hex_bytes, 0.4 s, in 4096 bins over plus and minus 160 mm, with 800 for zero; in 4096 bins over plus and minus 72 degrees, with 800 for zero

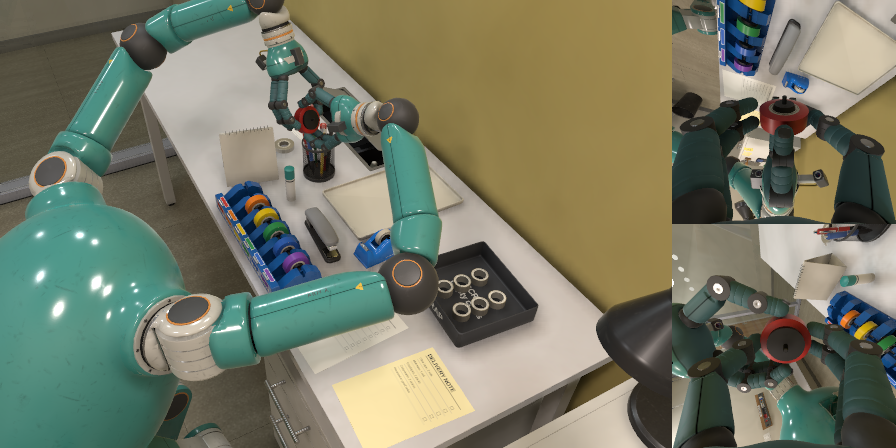R -54 687 1056, -68 40 62, 28 92 -29, 46, tips 0 -31 145, 12 32 146, -12 32 146. L -62 683 1063, 29 91 -30, 67 2 74, 54, tips 0 35 145, 12 -36 146, -12 -36 146. Base. Camera 985, 0 68 74, 100 0 0

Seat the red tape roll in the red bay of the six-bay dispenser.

800800800800800800C108008008008008008008008008007F97FF80080780A8027BB8008308078007F58038007FB7FB800800800
